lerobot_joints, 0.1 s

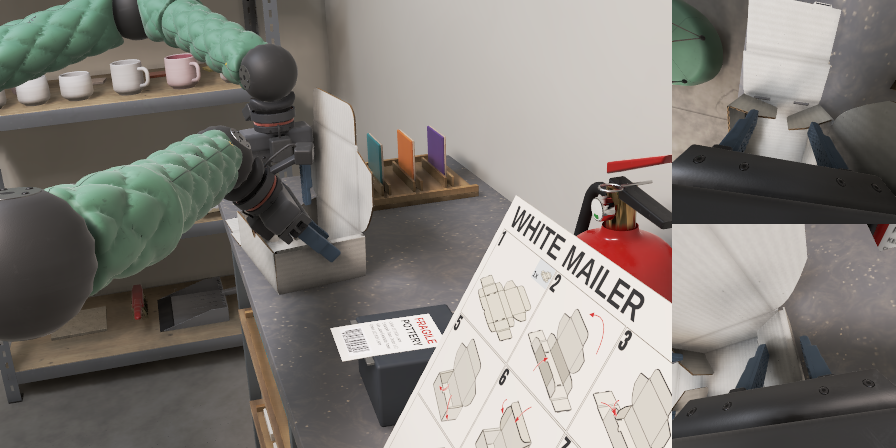R joints 97 48 -102 122 50 -63 82, 778 -125 861, 65 17 -74, 12 -99 -12, 44. L joints 104 33 -103 105 -81 82 -15, 743 52 873, 1 1 -100, 100 9 1, 70. Torso joints 497. Base. Camera 601 -1273 1331, 16 92 -36, 98 -19 -7
{"right_j1.pos": 97.4, "right_j2.pos": 48.3, "right_j3.pos": -101.8, "right_j4.pos": 121.9, "right_j5.pos": 50.3, "right_j6.pos": -63.2, "right_j7.pos": 81.5, "right_grip.pos": 40, "left_j1.pos": 103.7, "left_j2.pos": 32.9, "left_j3.pos": -102.8, "left_j4.pos": 105.4, "left_j5.pos": -81.2, "left_j6.pos": 81.9, "left_j7.pos": -14.5, "left_grip.pos": 64, "t1.pos": 496.6, "forward.pos": 0.0, "left.pos": 0.0, "turn_left.pos": 0.0}

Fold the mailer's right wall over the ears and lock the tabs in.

{"right_j1.pos": 98.7, "right_j2.pos": 46.0, "right_j3.pos": -104.3, "right_j4.pos": 121.6, "right_j5.pos": 48.8, "right_j6.pos": -67.9, "right_j7.pos": 80.7, "right_grip.pos": 40, "left_j1.pos": 103.4, "left_j2.pos": 32.9, "left_j3.pos": -102.9, "left_j4.pos": 105.3, "left_j5.pos": -81.2, "left_j6.pos": 81.7, "left_j7.pos": -14.5, "left_grip.pos": 64, "t1.pos": 495.2, "forward.pos": 0.1, "left.pos": -0.1, "turn_left.pos": 0.0}
